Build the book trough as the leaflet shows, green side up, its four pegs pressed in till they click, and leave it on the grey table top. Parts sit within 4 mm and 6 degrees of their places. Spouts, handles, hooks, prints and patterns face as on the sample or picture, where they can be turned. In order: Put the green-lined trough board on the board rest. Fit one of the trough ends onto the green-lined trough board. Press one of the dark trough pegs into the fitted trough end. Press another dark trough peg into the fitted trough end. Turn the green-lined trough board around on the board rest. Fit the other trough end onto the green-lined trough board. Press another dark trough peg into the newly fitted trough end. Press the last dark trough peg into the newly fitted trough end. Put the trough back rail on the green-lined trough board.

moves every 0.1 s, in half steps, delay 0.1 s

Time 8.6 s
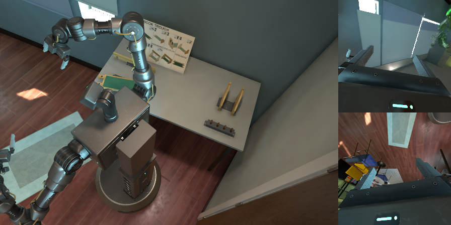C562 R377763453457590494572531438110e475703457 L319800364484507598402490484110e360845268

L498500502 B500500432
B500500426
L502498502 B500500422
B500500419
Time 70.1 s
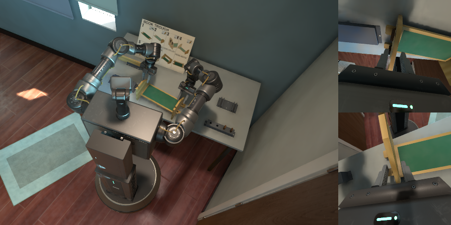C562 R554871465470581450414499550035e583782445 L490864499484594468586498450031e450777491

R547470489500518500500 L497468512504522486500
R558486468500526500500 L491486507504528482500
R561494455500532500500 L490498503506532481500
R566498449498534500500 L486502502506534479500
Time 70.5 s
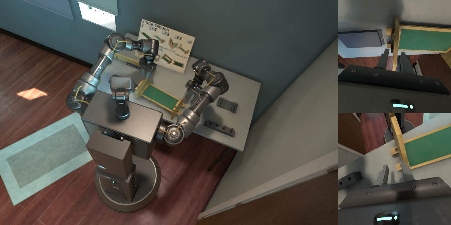C562 R564866462463581455422499562035e590777439 L489859502489596473577491436031e446769491

R566500447500534500500 L486502500506534479500
R566500447500534500500 L486504500504534478500
R566500447500534500500 L486504500504534478500
R566500451498534500500 L488504501505534476500
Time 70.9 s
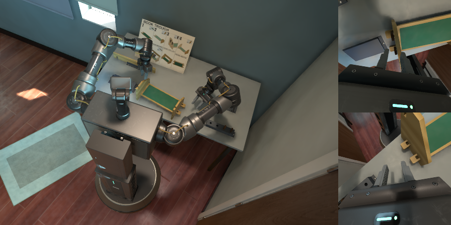C562 R577866452453581465439499579035e606778421 L487860502497598479557484420031e435767495

R566500451500534500500 L488504501507534477500
R566502453500534500500 L488506501507534477500e449494510
R563504455500534500500 L490506499506534479500e455492507
R565506459500534500500 L490508497504534478500
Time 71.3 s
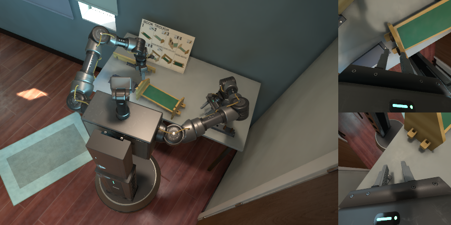C562 R591866442446581477459499591035e617781404 L484861502508598483534481408031e425766498

R563506461500534500500 L492512497504534478500
R562508465500534500500 L492514497504534478500
R560510466500534500500 L494514497506534479500
R560512468498534500500 L492520495506534479500
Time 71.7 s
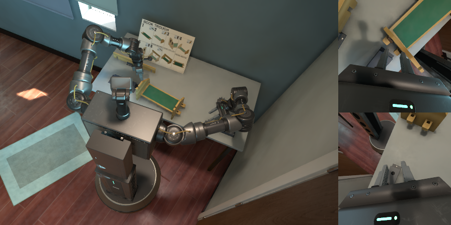C562 R603867435442581491482499598035e622783389 L483862502519597483508481402031e416766499

R560512470498534500500 L491526491506534481529
R559512474500534498500 L495524493506534479500
R559512472500534498500 L496518496506534479500
R560512470500534500500 L496516496506534479500e469516505
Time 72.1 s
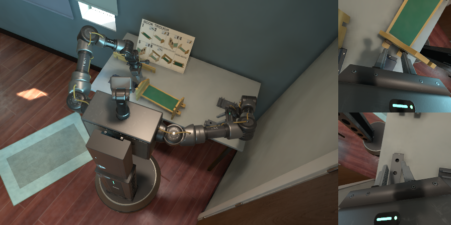C562 R616870429441581505507499600035e624787378 L482866500529594482482486403045e408770501

R559512472500532500500 L497516494504534478500e473514503
R559514474500532500500 L497514494504534478500e473518503
R555514476500530500500 L495516493504532480500
R542510481500524500500 L496512496504524484500
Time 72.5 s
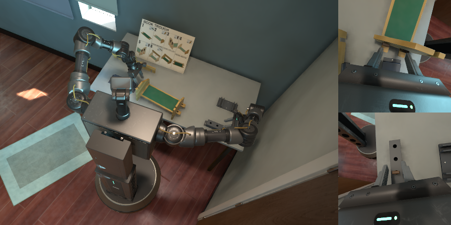C562 R628873424444581518529499596035e625790371 L482870499538590477458494409060e403774501

R528504487500516498500 L496508498503514488500
R513502493 L500502500503506494500
R504500496 L498500500500502498500
R500500500500500500500
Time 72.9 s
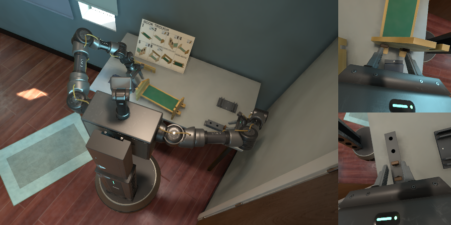C562 R633874421446581523538499593035e625791367 L481871498541588475450499414060e399777502

hold
hold
R498504500 L502504498
R498510502 L504512496
R496520502 L509522493502498500500
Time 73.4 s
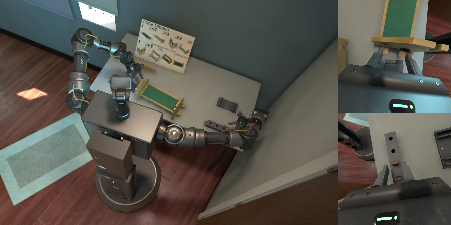C562 R633874421446581523538499592035e625791367 L481871498542587475450499414060e399777502

R496528504 L511530491502496500500
R494534503498500502500 L509532491
R494532503 L505526494
R494524503 L500520498
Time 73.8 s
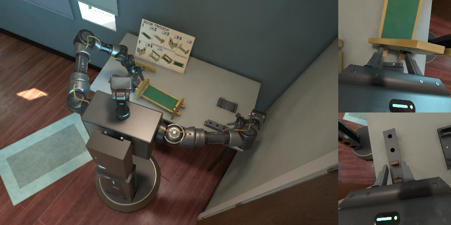C562 R632879422446581523538500593035e625793368 L483876497542588476451500413060e401781503

R496516502500500498464 L498520500
L498522500
L498522500502500502500
L498514500
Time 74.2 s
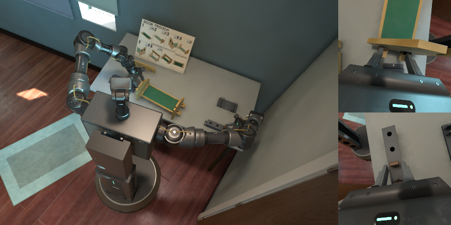C562 R631883422446581522538500593035e625795369 L483877497543587476451500413060e401782503

L498506500
L498504500
hold
R500502500
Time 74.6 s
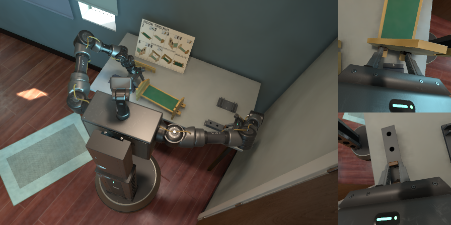C562 R631883422446581522538500593022e625795369 L483877497543587476451500413060e401782503

hold
hold
R500494500
R500484500
R496468502
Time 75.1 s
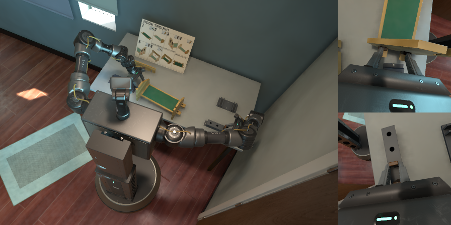C562 R631882422446581522538500593022e625795369 L483877497542588477451500413060e401782503

R489458505500502502500
R466460512
R441472522500502502500
R416484529500502502500
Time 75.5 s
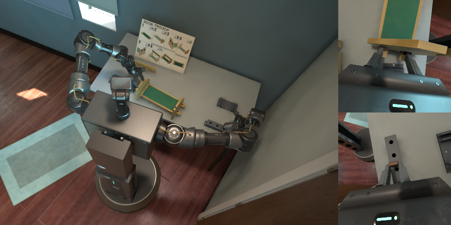C562 R627875423446581523539500592022e625793365 L483877497542588477451500413060e401782503

R404490534502504502500
R395494537502506502500
R393496538
R395496539502504502500
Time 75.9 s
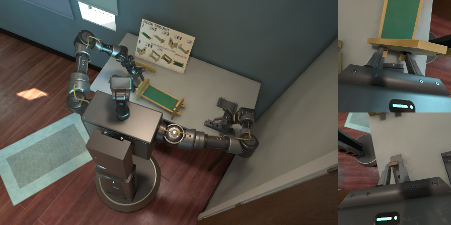C562 R607873430446581525542500591022e624794357 L483877497542588477451500413060e401782503

R395496539502504502500
R393496536502506502500
R393496536500506502500e503496528
R393496536
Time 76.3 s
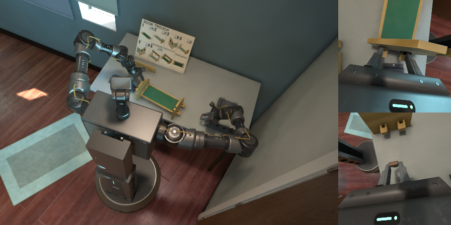C562 R586872437446580527544500590022e624794358 L483877497542588477451500413060e401782503

R395496539502504502500
R395498537502504502500
R404498534502504502500
R414500529500504502500
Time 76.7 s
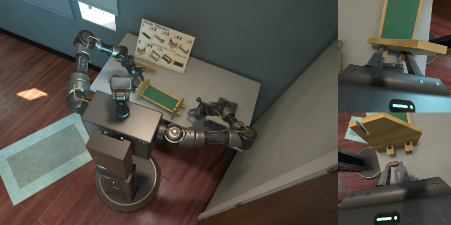C562 R565871444446579529547500588022e625794368 L483877497542588477451500413060e401782503

R427502526500504502500
R447504520e495498546
R468504513
R485500504
